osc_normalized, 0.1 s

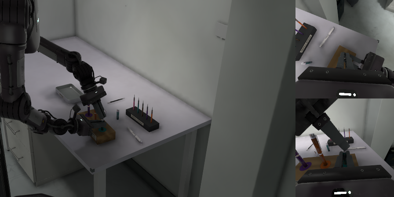R 374 30 75, 92 33 -21, 34 -94 0, 9. L 373 30 116, 36 -37 -85, -72 -69 0, 5. Base. Camera 204 -1387 998, 22 85 -48, 97 -22 6

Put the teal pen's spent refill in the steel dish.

[0.000, 0.000, 0.000, 0.000, 0.000, 0.000, 1.00, 0.000, 0.000, 0.000, 0.000, 0.000, 0.000, 1.00, 0.000, 0.000, 0.000]
